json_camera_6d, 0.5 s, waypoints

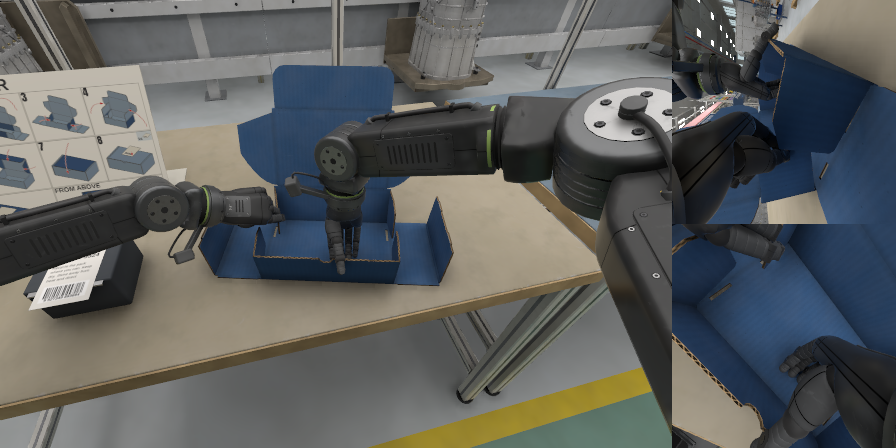R 3 69 550, 5 100 4, -7 -4 100, 73, tips 11 -12 102, 17 72 106, 3 75 105, -11 73 102, -23 75 92. L -128 -9 604, 15 9 98, -99 8 14, 0, tips 14 -53 100, 12 -61 105, 5 -39 55, -9 -36 47, -18 -35 42. Base. Head 0 45. Camera 473, 0 -71 -70
{"right": {"position": [0.003, 0.069, 0.550], "rotation": [-0.997, 0.052, -0.064, -0.066, -0.038, 0.997], "gripper": 0.073, "thumb": [0.011, -0.012, 0.102], "index": [0.017, 0.072, 0.106], "middle": [0.003, 0.075, 0.105], "ring": [-0.011, 0.073, 0.102], "little": [-0.023, 0.075, 0.092]}, "left": {"position": [-0.128, -0.009, 0.604], "rotation": [0.068, 0.992, -0.105, -0.986, 0.083, 0.145], "gripper": 0.000, "thumb": [0.014, -0.053, 0.100], "index": [0.012, -0.061, 0.105], "middle": [0.005, -0.039, 0.055], "ring": [-0.009, -0.036, 0.047], "little": [-0.018, -0.035, 0.042]}, "base": [0.000, 0.000, 0.000], "head": [0.002, 0.781]}

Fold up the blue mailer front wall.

{"right": {"position": [0.004, 0.079, 0.559], "rotation": [-0.997, 0.056, -0.059, -0.061, -0.042, 0.997], "gripper": 0.058, "thumb": [0.013, 0.007, 0.106], "index": [0.018, 0.075, 0.106], "middle": [0.003, 0.076, 0.106], "ring": [-0.011, 0.073, 0.102], "little": [-0.023, 0.075, 0.092]}, "left": {"position": [-0.125, 0.012, 0.611], "rotation": [0.072, 0.993, 0.090, -0.984, 0.056, 0.169], "gripper": 0.000, "thumb": [0.016, -0.066, 0.091], "index": [0.015, -0.045, 0.101], "middle": [0.005, -0.038, 0.054], "ring": [-0.009, -0.036, 0.046], "little": [-0.018, -0.034, 0.043]}, "base": [0.000, 0.000, 0.000], "head": [0.002, 0.781]}
